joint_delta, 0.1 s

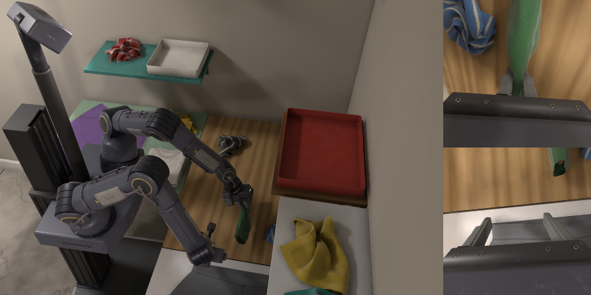R joints -11 57 -32 97 -124 -46 39, 487 -155 840, 3 50 -87, 100 -5 0, 91. L joints -40 74 -45 89 -118 -18 54, 586 78 824, 38 -2 -92, -92 6 -38, 13. Torso joints 567. Base. Camera 681 -927 2154, -13 70 -70, 99 16 -2

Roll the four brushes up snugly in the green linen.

L518480552535526566448494 B500500500
